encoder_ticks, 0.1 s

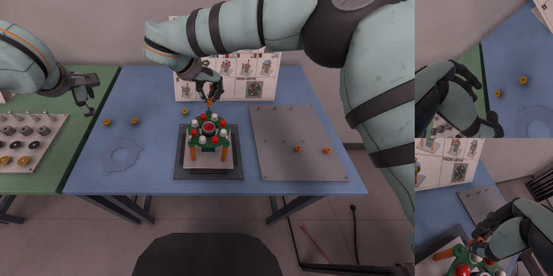R joints 119 16 -105 69 -123 122 -82, 519 -4 162, -2 -1 -100, 33 -95 1, 6, tips 12 28 104, 19 43 105, 5 50 106. L joints 92 91 -76 133 96 -95 116, 447 286 203, 0 -1 -100, -94 -34 0, 25, tips 13 -13 91, 13 -66 91, 5 -36 63. Torso joints 252. Base. Head 0 48. Camera 131 3 509, 58 0 -82, 0 -100 0
3402,2228,858,2830,653,3437,1110,6,12,28,104,19,43,105,5,50,106,3099,3083,1185,3560,3138,965,3371,25,13,-13,91,13,-66,91,5,-36,63,252,0,0,2048,2047,2595

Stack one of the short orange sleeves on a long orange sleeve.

3402,2229,858,2831,653,3437,1110,0,11,38,101,19,43,104,5,42,102,3100,3082,1185,3560,3138,965,3372,25,13,-13,91,13,-66,91,5,-36,63,252,0,0,2048,2047,2594
